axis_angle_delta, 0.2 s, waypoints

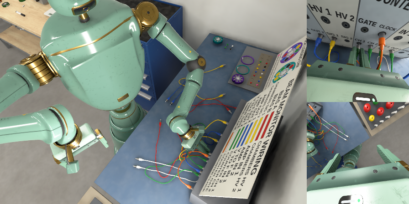R 419 -224 405, 0 0 -100, 0 -100 0, 110. L 552 187 70, 69 29 -66, 38 -93 -1, 11. Base. Camera 749 -115 993, -52 23 -82, 55 83 -11

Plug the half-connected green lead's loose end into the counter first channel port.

right position: 0.0 0.0 0.0
left position: 0.8 0.4 0.0; rotation: 0.45 -0.82 0.35 0.3; gripper: 0.0
base: 0.0 0.0 0.0
